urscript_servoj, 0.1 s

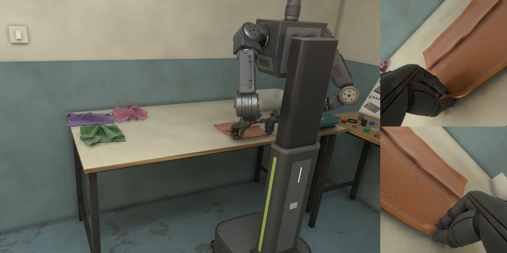R joints -38 22 -35 113 -44 -46 63, 212 -115 14, 6 0 -100, 100 0 6, 0, tips 12 30 106, 17 43 106, 4 43 105, -10 38 102, -23 39 92. L joints -39 19 -37 112 -49 -46 64, 199 94 13, 6 0 -100, -100 0 -6, 0, tips 16 -39 104, 18 -51 105, 3 -48 104, -10 -46 102, -23 -47 92. Torso joints 871. Base. Camera -1069 1045 658, 83 -43 -36, -44 -90 6
servoj([-0.6567, 0.3827, -0.6088, 1.9792, -0.7635, -0.7941, 1.0968]) # right
rq_move(254) # right
set_thumb([0.012, 0.030, 0.106]) # right
set_index([0.017, 0.043, 0.106]) # right
set_middle([0.004, 0.043, 0.105]) # right
set_ring([-0.010, 0.038, 0.102]) # right
set_little([-0.023, 0.039, 0.092]) # right
servoj([-0.6773, 0.3253, -0.6420, 1.9573, -0.8499, -0.8046, 1.1179]) # left
rq_move(255) # left
set_thumb([0.016, -0.039, 0.104]) # left
set_index([0.018, -0.051, 0.105]) # left
set_middle([0.003, -0.048, 0.104]) # left
set_ring([-0.010, -0.046, 0.102]) # left
set_little([-0.023, -0.047, 0.092]) # left
set_torso([0.871])
set_base([0.000, 0.000, 0.0000])

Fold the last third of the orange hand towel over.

servoj([-0.6517, 0.3856, -0.6100, 1.9856, -0.7478, -0.8063, 1.0837]) # right
rq_move(255) # right
set_thumb([0.016, 0.056, 0.095]) # right
set_index([0.016, 0.028, 0.099]) # right
set_middle([0.004, 0.037, 0.102]) # right
set_ring([-0.010, 0.039, 0.102]) # right
set_little([-0.023, 0.040, 0.092]) # right
servoj([-0.6722, 0.3305, -0.6423, 1.9665, -0.8223, -0.8188, 1.0991]) # left
set_thumb([0.015, -0.057, 0.095]) # left
set_index([0.017, -0.041, 0.102]) # left
set_middle([0.004, -0.043, 0.103]) # left
set_base([0.000, 0.000, 0.0001])
